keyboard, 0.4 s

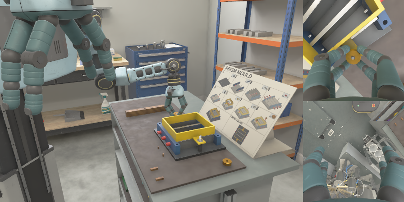R -112 85 288, 0 100 0, 46 0 89, 112, tips 19 -66 131, 19 66 131, -19 66 131, -19 -66 131. L 101 451 978, 6 98 -18, -93 12 35, 13, tips 19 14 131, 19 -15 131, -19 -14 131, -19 14 131. Base. Camera 539, -1 37 93, 100 3 0

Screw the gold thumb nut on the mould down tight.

L> d1 w1 i3 e50 l9 x13 thumb 0 -16 -8 index 0 22 -11 middle 0 22 -11 ring 0 -22 -11
